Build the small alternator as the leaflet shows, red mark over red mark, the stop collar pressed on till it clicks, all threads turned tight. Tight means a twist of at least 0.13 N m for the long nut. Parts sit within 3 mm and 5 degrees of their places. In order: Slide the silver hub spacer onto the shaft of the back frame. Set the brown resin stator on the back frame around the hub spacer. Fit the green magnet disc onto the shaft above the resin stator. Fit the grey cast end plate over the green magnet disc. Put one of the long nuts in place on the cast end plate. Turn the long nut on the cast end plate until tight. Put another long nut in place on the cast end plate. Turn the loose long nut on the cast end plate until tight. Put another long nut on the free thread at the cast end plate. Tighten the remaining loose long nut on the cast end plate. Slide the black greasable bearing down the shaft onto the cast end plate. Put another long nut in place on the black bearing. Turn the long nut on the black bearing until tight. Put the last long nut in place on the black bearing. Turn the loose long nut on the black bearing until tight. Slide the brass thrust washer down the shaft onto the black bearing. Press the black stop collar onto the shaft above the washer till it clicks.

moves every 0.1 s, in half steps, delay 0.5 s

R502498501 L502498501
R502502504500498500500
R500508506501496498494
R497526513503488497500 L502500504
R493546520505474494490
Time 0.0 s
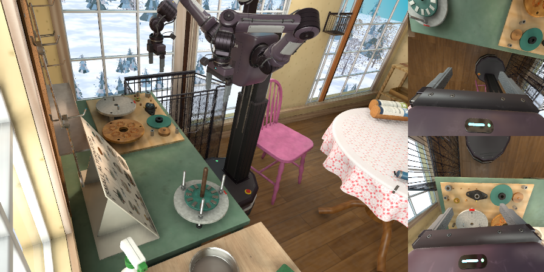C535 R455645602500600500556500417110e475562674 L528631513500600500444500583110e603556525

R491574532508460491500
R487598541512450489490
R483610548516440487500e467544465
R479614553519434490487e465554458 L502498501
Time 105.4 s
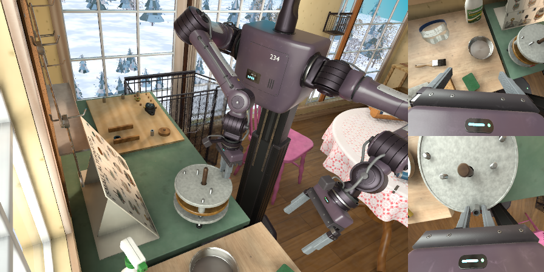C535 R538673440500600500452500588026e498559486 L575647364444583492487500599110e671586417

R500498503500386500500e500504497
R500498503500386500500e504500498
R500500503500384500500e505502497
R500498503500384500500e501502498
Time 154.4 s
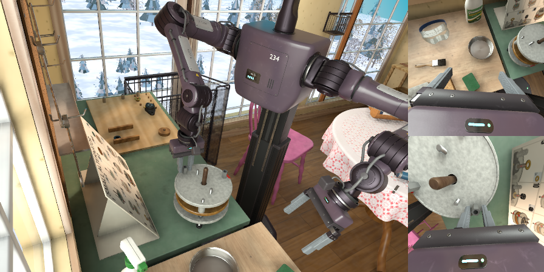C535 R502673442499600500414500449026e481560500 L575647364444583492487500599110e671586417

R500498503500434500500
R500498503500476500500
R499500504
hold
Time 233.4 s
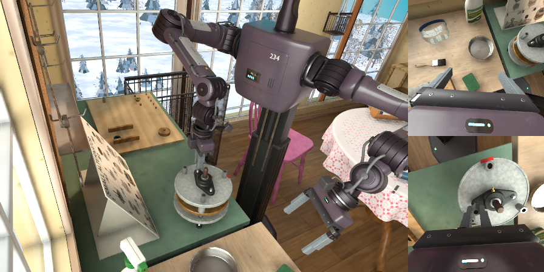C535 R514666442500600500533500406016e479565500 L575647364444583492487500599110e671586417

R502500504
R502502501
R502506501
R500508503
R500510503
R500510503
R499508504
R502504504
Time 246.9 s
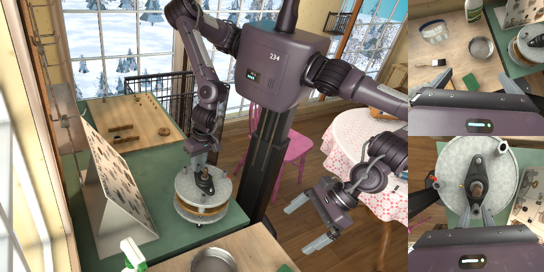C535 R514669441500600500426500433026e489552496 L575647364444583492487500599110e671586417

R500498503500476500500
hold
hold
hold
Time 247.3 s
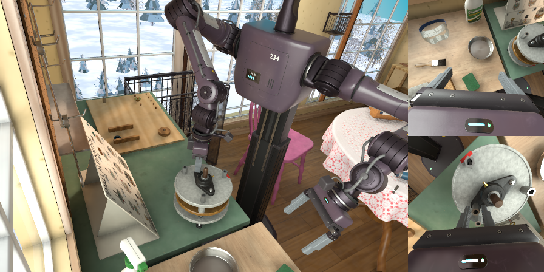C535 R514669441500600500504500400026e490551495 L575647364444583492487500599110e671586417

hold
hold
hold
hold
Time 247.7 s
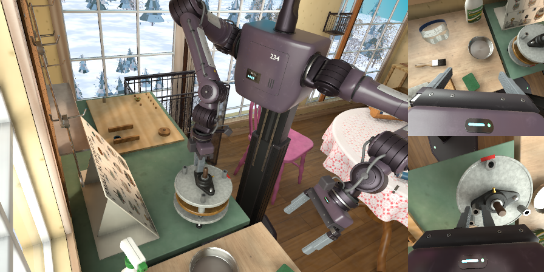C535 R514669441500600500533500406019e493549495 L575647364444583492487500599110e671586417

R499500502498548499500
R499500502498598499500
R499500502500614500500
R499500502500614500500
R499500502498616499500
R499500502497616500500
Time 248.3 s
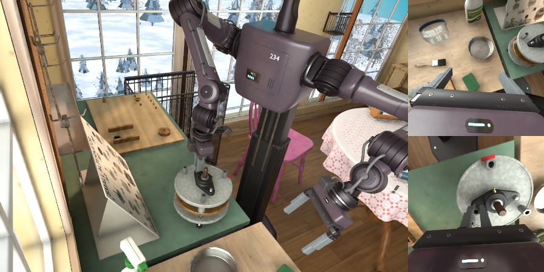C535 R514669441500600500533500406016e493549495 L575647364444583492487500599110e671586417

R499500502499614502500
R497500500500614500500
R497500500499614502500
R497500500499616502500e487530503
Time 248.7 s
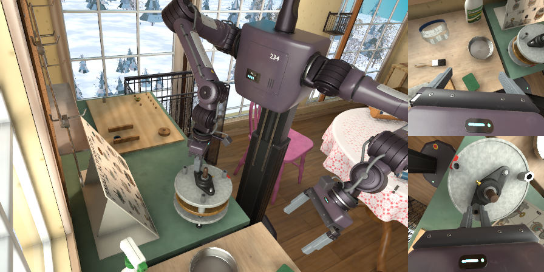C535 R514669441500600501456500410016e487555496 L575647364444583492487500599110e671586417

R497500500499616502500
R496500502499614502500
R496500502499614502500
R496500502499616502500e498510499
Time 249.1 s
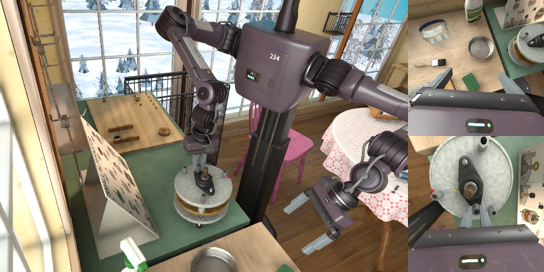C535 R514669441500600501403500476016e481563498 L575647364444583492487500599110e671586417

R496500502499616502500e503500497
R496500502499614502500e504498495
R497500503500614500500e503502497
R497500503500616500500e504498495
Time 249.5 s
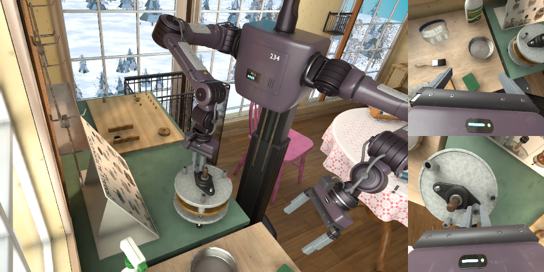C535 R514669441500600501419500559016e478570499 L575647364444583492487500599110e671586417

R497500503502616501500e504500495
R497500503502614501500e504500495
R497500503500614500500e501504498
R497500503500614500500e504500495
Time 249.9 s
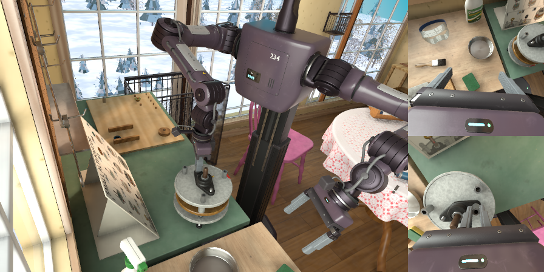C535 R514669441501600500493500600016e477572500 L575647364444583492487500599110e671586417

R497500503502616501500e500506497
R499500504500608500510e504500495
R499500504500566500500
R499500504502522501500
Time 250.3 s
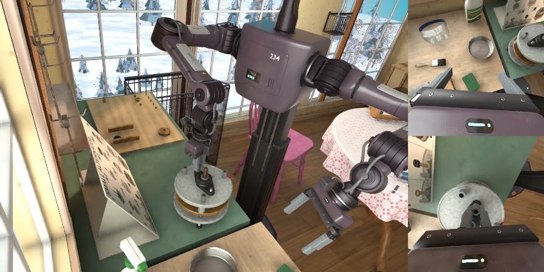C535 R514669441501600500572500569016e477572500 L575647364444583492487500599110e671586417

hold
hold
R500498503
hold
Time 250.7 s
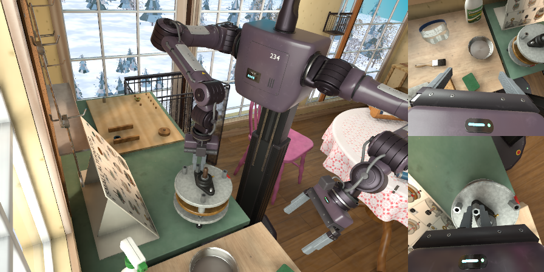C535 R514669441500600499600500491016e477572500 L575647364444583492487500599110e671586417

hold
hold
R500498503498452499500e505486497
R500498503498404499500
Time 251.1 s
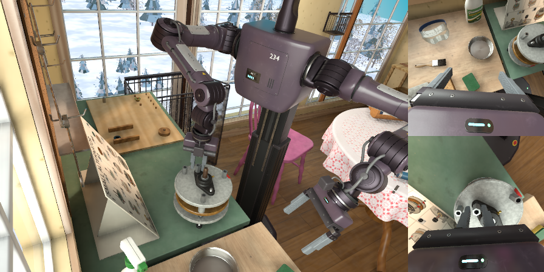C535 R514669441500600500598500481026e478572499 L575647364444583492487500599110e671586417

R500498506500388500500e515470492
R502500504500386500500
R500498503500384500500e519468490
R500498503500384500500
R500498503500386500500e522470490
R499498504500386500500
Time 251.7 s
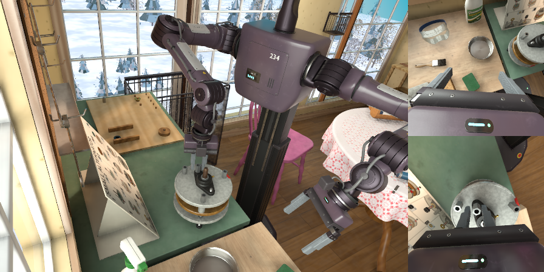C535 R514669441500600500599500517026e478569499 L575647364444583492487500599110e671586417

R500498503500386500500e527466489
R502498504498386499500
R502498504498386499500
R499498504500386500500e518486491
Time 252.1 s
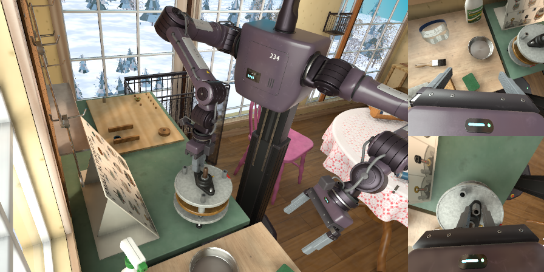C535 R514669441500600500550499587026e482562498 L575647364444583492487500599110e671586417

R497498503500386500500e508498494
R497500503500386500500e505500497
R499500502500386500500e505500497
R500498503500384500500e500504497
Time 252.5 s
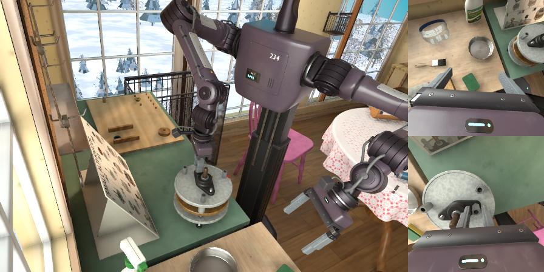C535 R514669441500600501466499594026e487555496 L575647364444583492487500599110e671586417

R500498503498384499500e500504497
R502500504498386499500e503500497
R500498503500386500500e503502497
R500498503500386500500e500504497
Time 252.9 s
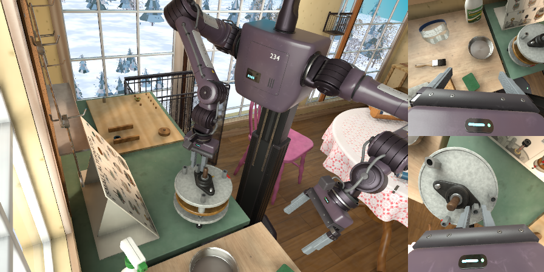C535 R514669441500600501406499535026e489552495 L575647364444583492487500599110e671586417

R500500503500386500500e503502497
R500500503500384500500e503502497
R502498504500386500500e500504497
R502498504500394500474
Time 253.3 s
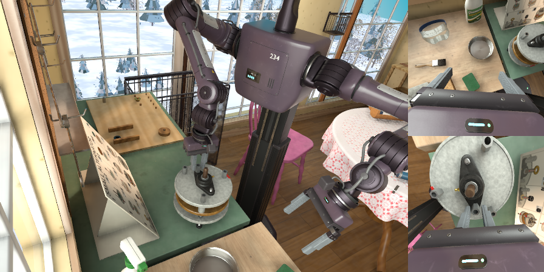C535 R514669441500600500413500450026e489552496 L575647364444583492487500599110e671586417

R500498503500434500500e508496496
R499498504500476500500
hold
hold
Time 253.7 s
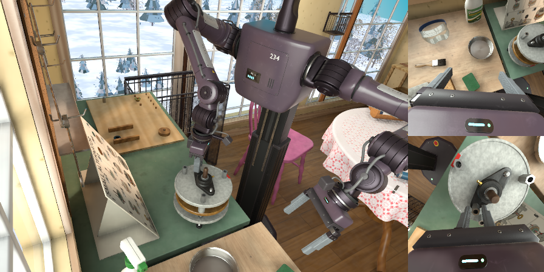C535 R514669441499600500482500402026e489552496 L575647364444583492487500599110e671586417

hold
hold
hold
R499500502500550500500
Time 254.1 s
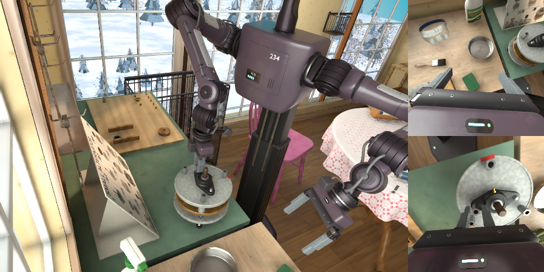C535 R514669441500600500533500406026e490551496 L575647364444583492487500599110e671586417

R499500502500598500500
R499500502500614500500
R499500502500614500500
R499500502499614502500
R499500502499614502500
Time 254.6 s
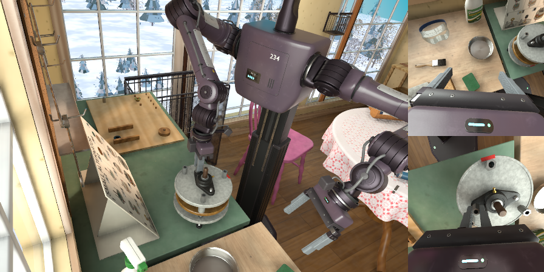C535 R514669441500600500533500406016e490551496 L575647364444583492487500599110e671586417

R499500502500616500500e487530500
R497500500500616500500
R497500500499614502500
R497500500499614502500
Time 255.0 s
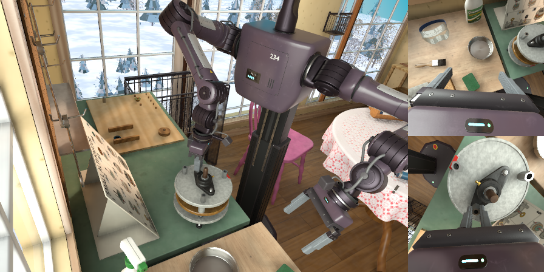C535 R514669441500600500456500410016e485558497 L575647364444583492487500599110e671586417

R496500502499616502500
R496500502499614502500e494522500
R496500502499614502500e503504497
R496500502499614502500e503502497
